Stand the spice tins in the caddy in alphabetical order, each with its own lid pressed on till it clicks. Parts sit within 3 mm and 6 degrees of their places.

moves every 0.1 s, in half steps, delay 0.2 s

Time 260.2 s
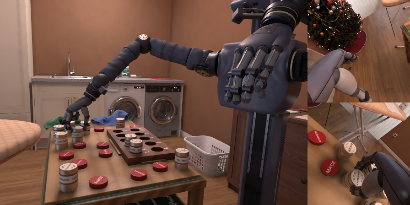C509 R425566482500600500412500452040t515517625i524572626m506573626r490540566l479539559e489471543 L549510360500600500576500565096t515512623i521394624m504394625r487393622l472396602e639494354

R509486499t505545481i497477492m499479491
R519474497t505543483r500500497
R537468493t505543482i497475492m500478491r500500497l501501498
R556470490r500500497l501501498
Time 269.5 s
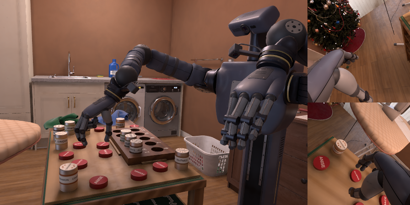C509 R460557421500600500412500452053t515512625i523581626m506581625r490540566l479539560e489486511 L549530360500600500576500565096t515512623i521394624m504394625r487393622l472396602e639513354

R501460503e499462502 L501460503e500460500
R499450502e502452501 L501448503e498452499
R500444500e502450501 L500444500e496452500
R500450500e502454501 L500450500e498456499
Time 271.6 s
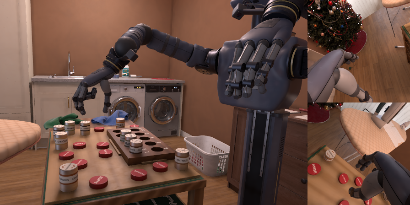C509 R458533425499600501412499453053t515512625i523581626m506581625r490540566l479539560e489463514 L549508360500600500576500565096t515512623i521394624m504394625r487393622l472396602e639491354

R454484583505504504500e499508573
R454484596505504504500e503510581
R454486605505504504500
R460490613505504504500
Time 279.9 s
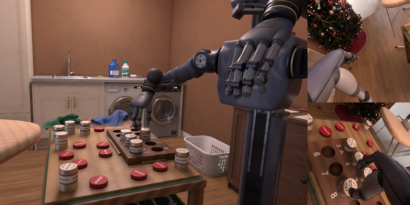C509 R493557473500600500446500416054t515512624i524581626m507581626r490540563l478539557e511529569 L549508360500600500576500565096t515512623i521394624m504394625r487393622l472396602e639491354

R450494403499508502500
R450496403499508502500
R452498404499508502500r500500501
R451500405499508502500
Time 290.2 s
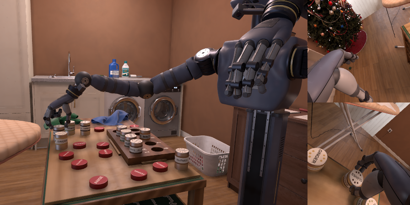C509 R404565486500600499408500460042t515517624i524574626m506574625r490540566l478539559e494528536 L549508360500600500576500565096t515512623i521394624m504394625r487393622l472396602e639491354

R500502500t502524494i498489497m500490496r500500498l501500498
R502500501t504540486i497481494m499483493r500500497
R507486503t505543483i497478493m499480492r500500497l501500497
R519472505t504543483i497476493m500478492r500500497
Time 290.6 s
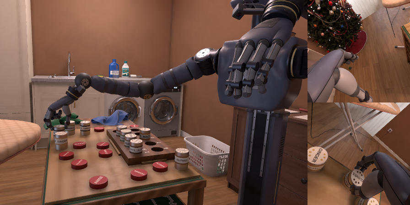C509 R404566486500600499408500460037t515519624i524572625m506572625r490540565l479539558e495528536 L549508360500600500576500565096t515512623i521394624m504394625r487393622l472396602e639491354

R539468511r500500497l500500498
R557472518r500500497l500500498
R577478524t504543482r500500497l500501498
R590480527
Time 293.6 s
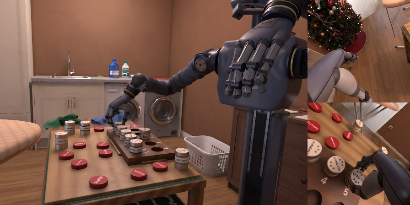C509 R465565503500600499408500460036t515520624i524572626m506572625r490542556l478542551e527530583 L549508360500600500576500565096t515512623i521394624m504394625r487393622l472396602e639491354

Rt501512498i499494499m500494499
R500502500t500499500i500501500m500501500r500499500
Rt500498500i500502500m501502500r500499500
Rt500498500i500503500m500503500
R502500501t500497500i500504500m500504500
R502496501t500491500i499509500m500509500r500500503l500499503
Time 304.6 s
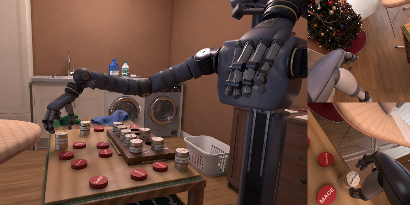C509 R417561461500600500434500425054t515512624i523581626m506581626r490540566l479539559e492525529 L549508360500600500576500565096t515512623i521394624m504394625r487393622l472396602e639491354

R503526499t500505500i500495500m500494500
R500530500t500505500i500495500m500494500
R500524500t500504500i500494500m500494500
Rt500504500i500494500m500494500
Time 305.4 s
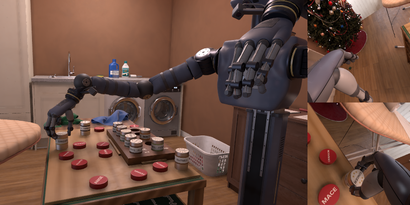C509 R417567461500600500434500425040t515517625i524572626m506572626r490540566l479539559e493527529 L549508360500600500576500565096t515512623i521394624m504394625r487393622l472396602e639491354

R519464501t505545483i498478494m499478491
R538454502499496502500t504543483i498478493r500500497l501500497
R559456504500494500500t504543482i497476492m499476490r500500497
R580462506501494498500l501501498
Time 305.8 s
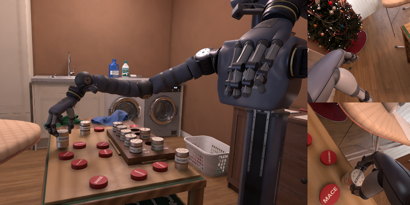C509 R419563461500600500434500425036t515520624i524572625m506571625r490540564l479539557e493527531 L549508360500600500576500565096t515512623i521394624m504394625r487393622l472396602e639491354

R594466507500492500500r500500497l500501498
R605470507500490500500e517496567
R609472507501490498500r500501497l500500498
R611476507501490498500
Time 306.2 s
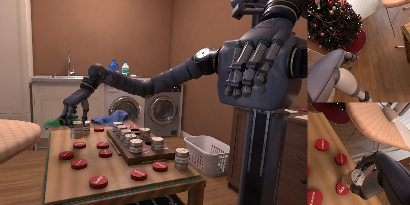C509 R434555462499600500438499422036t515520624i523572625m504571625r490540561l479540554e496528542 L549508360500600500576500565096t515512623i521394624m504394625r487393622l472396602e639491354

R611476507499490497500r500501498l500501498
R611480507499490497500
R609482507501490498500
R609486507501490498500r500501499
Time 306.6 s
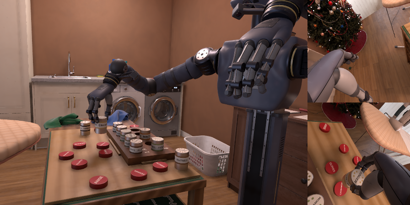C509 R461549464499600500444499417036t515520624i523572625m504571625r490541557l478541552e500526557 L549508360500600500576500565096t515512623i521394624m504394625r487393622l472396602e639491354

R609490507501490498500
R607498506501490498500
R601506506499492497500r499501499l500501500
R586518506499492497500
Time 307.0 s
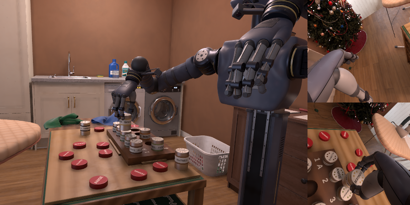C509 R481546465499600500449499414036t515520624i523572625m504571625r490542557l478541551e503524562 L549508360500600500576500565096t515512623i521394624m504394625r487393622l472396602e639491354

R569528506501494498500
R547536501501496498500
R528540500
R513540501
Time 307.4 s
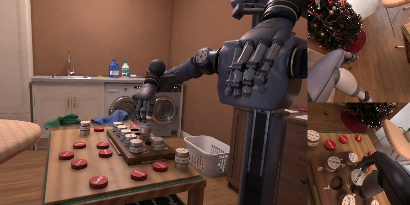C509 R500550466499600500454499411036t515520624i523572625m504571625r490542556l478542551e505525565 L549508360500600500576500565096t515512623i521394624m504394625r487393622l472396602e639491354

R504534501
R500518500t503543482r500501500
R500506500500498500500
hold
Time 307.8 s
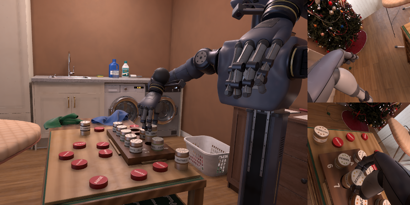C509 R503558466500600500455500411036t515520624i523572625m504571625r490543556l478542551e509528567 L549508360500600500576500565096t515512623i521394624m504394625r487393622l472396602e639491354

hold
R500502500
R501506498
R503516499
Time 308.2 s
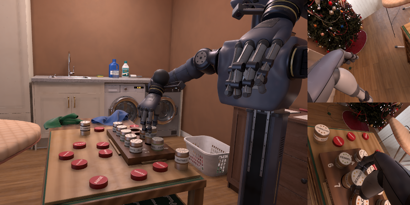C509 R503559466500600500456500410036t514520624i523572625m504571625r490543556l478542551e509528567 L549508360500600500576500565096t515512623i521394624m504394625r487393622l472396602e639491354

R500524500
R500526500
R500524500
hold
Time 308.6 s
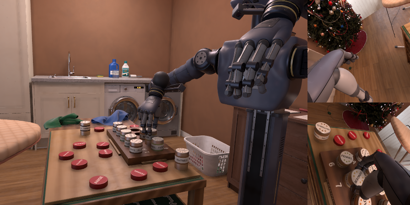C509 R503562466500600500456500410036t514520624i523572625m504571625r490543556l478542551e509529567 L549508360500600500576500565096t515512623i521394624m504394625r487393622l472396602e639491354

R502504501
hold
hold
R500500500t502533489i499482495m501482493
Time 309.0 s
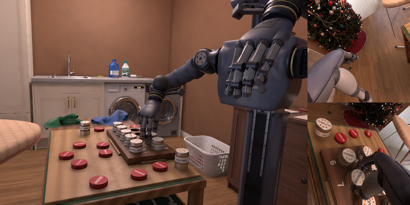C509 R504565466500600500456500410036t514520624i523572625m504571625r490543556l478542551e511530568 L549508360500600500576500565096t515512623i521394624m504394625r487393622l472396602e639491354

R500502500t500512498i500494499m501494498
Rt500499500i500501500m500501500
Rt500498500i499502500m499502500
R500500500t500498500i499503500m499503500
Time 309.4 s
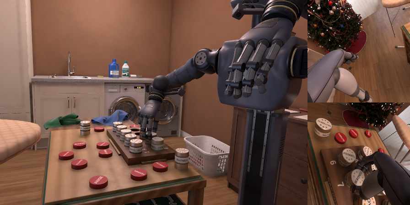C509 R503565466500600500456500410038t514519624i523572625m505572625r490543556l478542551e511530568 L549508360500600500576500565096t515512623i521394624m504394625r487393622l472396602e639491354

R499498502t500497500i499504500m499504500
R502486501t501491500i500510500m501509500r500498503l501498503
R506474496t501494500i501507500m501506500r500499503l500499503
R511468483500498500500t501497500i501503500m502504500r500498506l500499504
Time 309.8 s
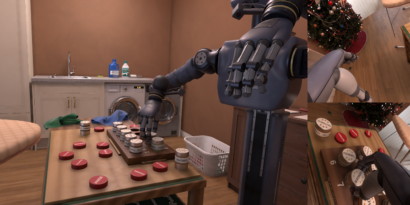C509 R504564466500600500455500410049t514514624i522578625m504578626r490543557l478542552e510530568 L549508360500600500576500565096t515512623i521394624m504394625r487393622l472396602e639491354

R520470471500494500500t500501500m501500500r500500504l500499502
R531478454500490500500r500500504l501498504
R541486439500488500500t500501500r500500502
R548492427500486500500t500501500r500500502l501499503
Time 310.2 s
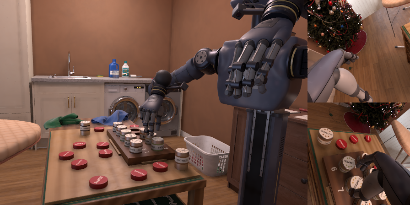C509 R508558460500600500459500409055t515512624i523582626m506581626r490541563l478540556e507534559 L549508360500600500576500565096t515512623i521394624m504394625r487393622l472396602e639491354

R556496419500484500500r500500502
R557500415500484500500
R556502417500484500500r500499501l500500501
R550508427500486500500r500499501
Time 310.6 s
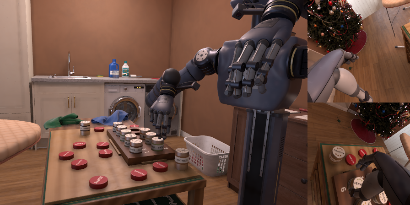C509 R518557446500600500468500405054t515512624i523581626m506581626r490541565l479539559e506542543 L549508360500600500576500565096t515512623i521394624m504394625r487393622l472396602e639491354

R543510440499488502500
R530514456499490502500
R520514471500494500500
R510510485
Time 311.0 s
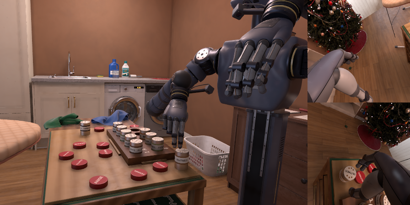C509 R528559431499600500478500403054t515512624i523581626m506581626r490540566l478539560e507548523 L549508360500600500576500565096t515512623i521394624m504394625r487393622l472396602e639491354

hold
hold
hold
hold
R499512502t500504500i500496500m500495500
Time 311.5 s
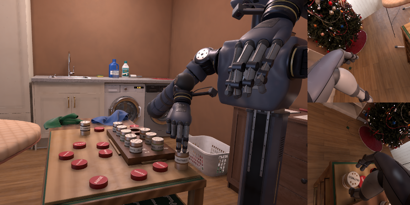C509 R530561428500600500479500402054t515512624i523581626m506581626r490540566l478539560e509549519 L549508360500600500576500565096t515512623i521394624m504394625r487393622l472396602e639491354

R499526502t500505500i500495500
R499528502t500505500i500495500m500495500
R499522502t500504500i500495500m500495500
R500514500t500504500i500495500m500494500
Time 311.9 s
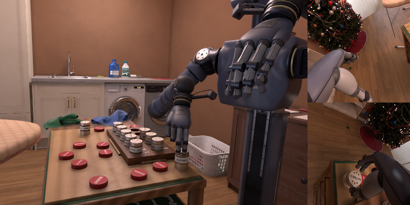C509 R529564428500600500479500402046t515516624i523578626m506577626r490540566l478539560e509550520 L549508360500600500576500565096t515512623i521394624m504394625r487393622l472396602e639491354

Rt500504500i500495500m501494500
Rt500507499i500497499m500497499
R502496501t502524494i499489497m500490496r500500498l501501498
R497478507t504539486i498482495m499482492r500500497
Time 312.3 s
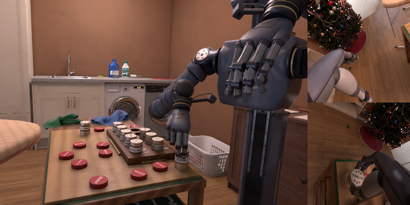C509 R529566428500600500479500402040t515518625i523573626m506572626r490540566l478539560e510550522 L549508360500600500576500565096t515512623i521394624m504394625r487393622l472396602e639491354

R492456516t505543483i498479494m499479491l501500497
R482440529498502499500t504543482i498477493m499478491r500500497l501500497
R473432545500506500500t504542483r500500497
R464432563500508500500r500500497l500500498
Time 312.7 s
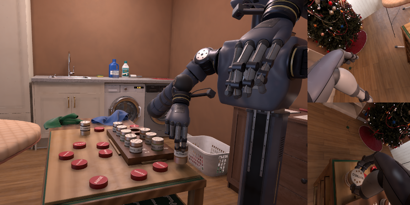C509 R528560431500600500479500402036t515521624i524573625m505572625r490540563l479539557e509549522 L549508360500600500576500565096t515512623i521394624m504394625r487393622l472396602e639491354

R457440576500508500500m501478491r500500497l500500498
R452454582500508500500
R452466584501508498500r500501497l500501498
R451478586501510498500
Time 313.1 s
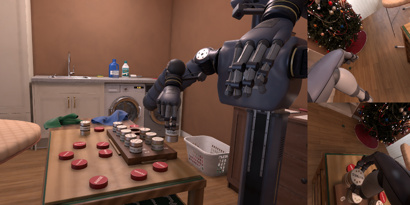C509 R520547445500600499474499404036t515521624i525572625m506571625r490540560l479539554e503542530 L549508360500600500576500565096t515512623i521394624m504394625r487393622l472396602e639491354

R451488586502510501500
R451494586502510501500t505543482r500501498l500501499
R452500584500510500500
R458504574500508500500
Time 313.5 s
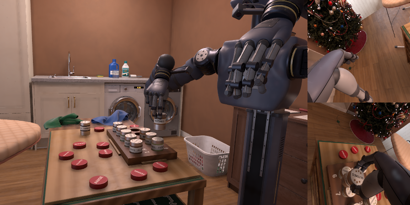C509 R510543463500600500467500406036t515521624i525572625m507571625r490541557l479540552e503533553 L549508360500600500576500565096t515512623i521394624m504394625r487393622l472396602e639491354

R468504560500506500500i496477493r499502499l500501499
R471504551e541466559
R467508556502506501500e558536538
R458514569500510500500e577572528
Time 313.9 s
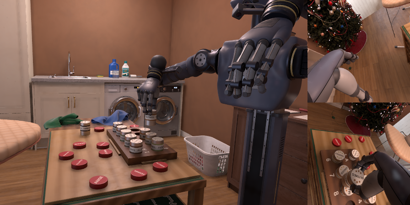C509 R501543478500600499462499407036t515521624i525572625m507571625r490543556l478542551e510516577 L549508360500600500576500565096t515512623i521394624m504394625r487393622l472396602e639491354

R458522574500510500500e579566523
R466530564503506499500e568550518
R476536544502504501500e552536510
R484544524502504501500e540526507
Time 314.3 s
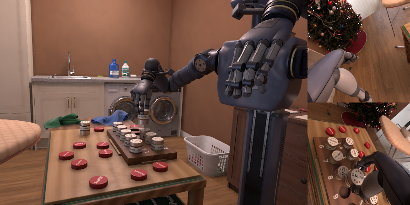C509 R493548493500600499457499410036t515521624i525572625m507571625r490543556l478542551e528528585 L549507360500600500576500565096t515512623i521394624m504394625r487393622l472396602e639491354

R493546512
R498542506
R500528500
hold
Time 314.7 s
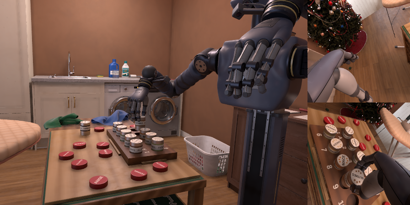C509 R490556497500600500455500411036t515521624i525572625m507571625r490543556l478542551e534532586 L549508360500600500576500565096t515512623i521394624m504394625r487393622l472396602e639491354

hold
R500498500
Rt506543482
hold
R502498501
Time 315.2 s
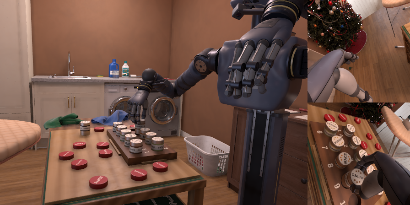C509 R490559497500600500455500411036t515521624i525572625m507571625r490543556l478542551e536533586 L549508360500600500576500565096t515512623i521394624m504394625r487393622l472396602e639491354

hold
hold
R497502501
R497506503
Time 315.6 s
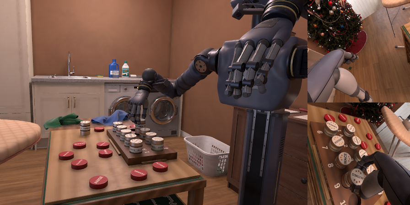C509 R491558497500600500455500411036t516521624i525572625m507571625r490543556l478542551e536533586 L549508360500600500576500565096t515512623i521394624m504394625r487393622l472396602e639491354

R497516503
R499526502
R500528500
R500522500
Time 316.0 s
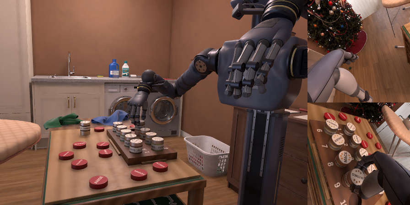C509 R490561497500600500455500411036t516521624i525572625m507571625r490543556l478542551e537534586 L549508360500600500576500565096t515512623i521394624m504394625r487393622l472396602e639491354

R500512500
hold
hold
hold
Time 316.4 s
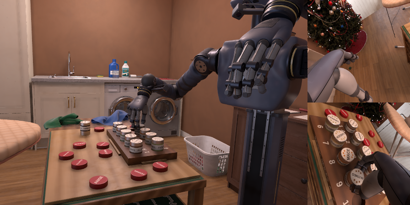C509 R490565497500600500455500411036t516521624i525572625m507571625r490543556l478542551e539535586 L549508360500600500576500565096t515512623i521394624m504394625r487393622l472396602e639491354

R500502500t502523494i498488498m499489497
Rt499500500i500499500m500499500
Rt500498500i500501500m500501500
Rt500498500i500502500m501502500
R501500503t500498500i500504500m500504500
R499496502t500492500i500508500m500508500r500499502l500499501
R492484503i499509500m500509500r501496504l501497503
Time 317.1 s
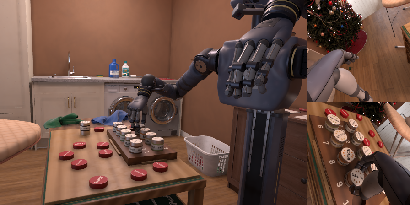C509 R490565497500600500455500411041t516518624i525574625m506573625r490543556l478542551e539535585 L549508360500600500576500565096t515512623i521394624m504394625r487393622l472396602e639491354

R481472503500502500500t499496500i499504500m500505500r500499505l500499504
R464468505500504500500t499500500i499500500m500501500r500499503l500500505
R445468508500508500500r500501505l501499504
R424474513500510500500l501499504
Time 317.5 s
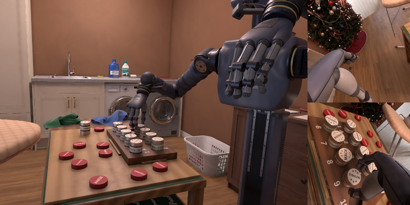C509 R487561498500600500454500411056t516511624i524583625m506582625r490541560l478540554e535533585 L549508360500600500576500565096t515512623i521394624m504394625r487393622l472396602e639491354

R408482515500510500500i500499500l501499503
R399492516500512500500r500500502
R397496515499512502500
R395498516499512502500r500499501
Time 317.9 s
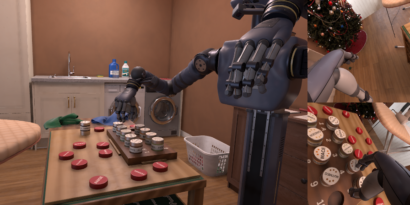C509 R470556501501600500448500414054t515512624i524581625m506581625r490541564l479539559e525528583 L549508360500600500576500565096t515512623i521394624m504394625r487393622l472396602e639491354

R395502516499512502500r500499501
R396506517500512500500
R399508516502512501500
R409508513501512503500
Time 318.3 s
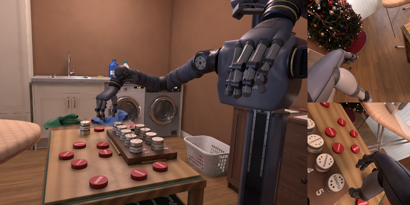C509 R448557504501600500441500419054t515512624i524581625m506581625r490540566l479539559e515522578 L549508360500600500576500565096t515512623i521394624m504394625r487393622l472396602e639491354

R423512510499510502500
R446516507499506502500
R464516503499504502500
R482512502
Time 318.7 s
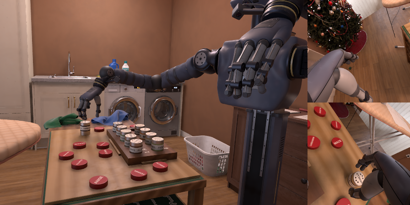C509 R429559507501600500435500424054t515512624i524581625m506581625r490540566l479539559e507523570 L549508360500600500576500565096t515512623i521394624m504394625r487393622l472396602e639491354

hold
hold
R500498500
hold
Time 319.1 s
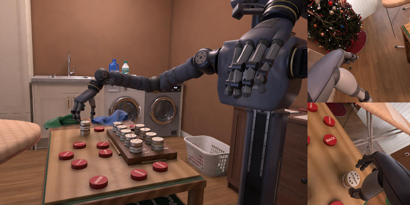C509 R426561508500600500434500425054t515512624i524581625m506581625r490540566l479539559e507524568 L549508360500600500576500565096t515512623i521394624m504394625r487393622l472396602e639491354

R500502500t500504500i500496500m500496500
R500514500t500505500i500495500m500495500
R500524500t500505500i500495500m500495500
R501528498t500504500i500495500m500495500
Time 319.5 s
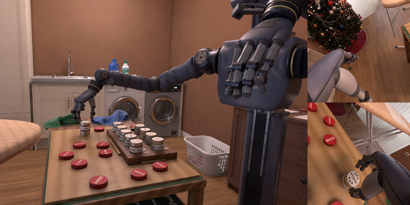C509 R426562508500600500434500425048t515515624i524578625m506578625r490540566l479539559e507524568 L549508360500600500576500565096t515512623i521394624m504394625r487393622l472396602e639491354

R501522498t500504500i500495500m500495500
R500512500t500504500i500495500m500495500
Rt500499500i500499500m500498500
Rt501516497i499492499m500493498r500500499l500500499
